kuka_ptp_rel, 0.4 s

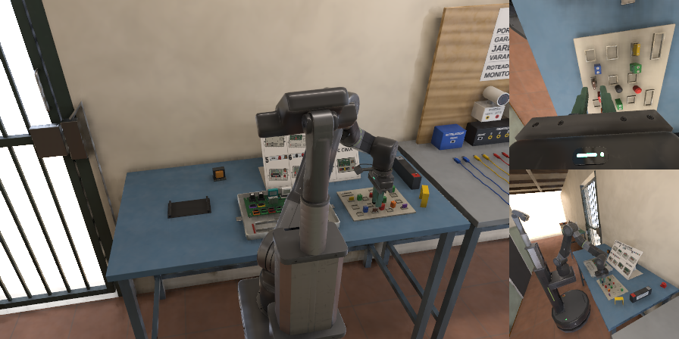R joints 46 43 80 0 57 46, 381 -430 881, 0 0 -100, 100 -3 0, 22. Torso joints 410. Base. Camera -721 185 1771, 84 -12 -53, -16 -99 -3

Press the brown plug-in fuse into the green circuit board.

PTP_REL {A1 -0.12, A2 -0.08, A3 0.14, A4 0.00, A5 -0.06, A6 0.14}
